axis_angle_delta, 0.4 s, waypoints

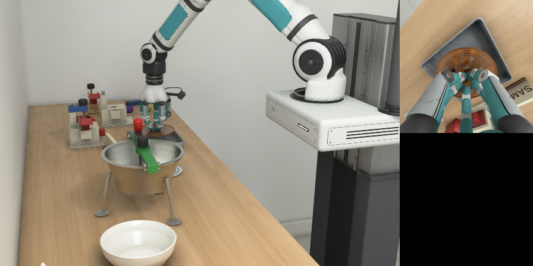R 425 -438 67, 0 0 -100, 100 0 0, 10, tips 0 -12 146, 12 -4 146, 8 11 146, -8 11 146, -11 -4 146. Camera 768 1230 588, -28 -91 -31, -96 29 1

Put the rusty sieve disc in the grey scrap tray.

position: 0.0 0.2 -0.4; rotation: -1.00 -0.02 0.09 0.1; gripper: 1.1; thumb: 0.0 1.9 -1.3; index: -2.7 1.1 -2.0; middle: -1.6 -2.6 -2.2; ring: 1.8 -2.3 -2.2; little: 2.8 1.0 -2.1
